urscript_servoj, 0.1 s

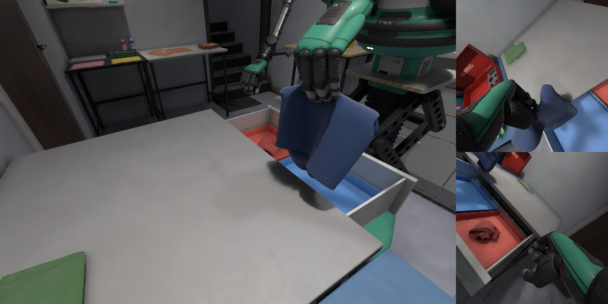R joints 19 108 -53 130 -33 -6 114, 385 -316 186, 20 10 -97, 87 45 23, 35, tips 15 22 124, 21 72 125, 4 72 125, -13 73 121, -28 75 109. L joints 85 51 -66 105 65 -92 54, 530 196 357, -20 -1 -98, -97 -10 20, 3, tips 14 -33 125, 21 -52 126, 2 -52 127, -13 -48 122, -28 -49 109. Torso joints 246. Base. Camera 811 483 487, -28 -77 -57, -93 37 -5
servoj([0.3252, 1.8858, -0.9261, 2.2672, -0.5698, -0.1093, 1.9908]) # right
rq_move(161) # right
set_thumb([0.015, 0.022, 0.124]) # right
set_index([0.021, 0.072, 0.125]) # right
set_middle([0.004, 0.072, 0.125]) # right
set_ring([-0.013, 0.073, 0.121]) # right
set_little([-0.028, 0.075, 0.109]) # right
servoj([1.4911, 0.8937, -1.1516, 1.8325, 1.1393, -1.6105, 0.9417]) # left
rq_move(246) # left
set_thumb([0.014, -0.033, 0.125]) # left
set_index([0.021, -0.052, 0.126]) # left
set_middle([0.002, -0.052, 0.127]) # left
set_ring([-0.013, -0.048, 0.122]) # left
set_little([-0.028, -0.049, 0.109]) # left
set_torso([0.246])
set_base([0.000, 0.000, 0.0000])

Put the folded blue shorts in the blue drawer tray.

servoj([0.3262, 1.8861, -0.9274, 2.2677, -0.5704, -0.1098, 1.9909]) # right
set_thumb([0.015, 0.021, 0.124]) # right
set_index([0.022, 0.072, 0.125]) # right
set_ring([-0.013, 0.074, 0.122]) # right
servoj([1.4830, 0.9009, -1.1435, 1.9180, 1.1520, -1.6504, 1.0123]) # left
rq_move(255) # left
set_thumb([0.019, -0.070, 0.108]) # left
set_index([0.019, -0.030, 0.116]) # left
set_middle([0.005, -0.040, 0.120]) # left
set_ring([-0.012, -0.048, 0.122]) # left
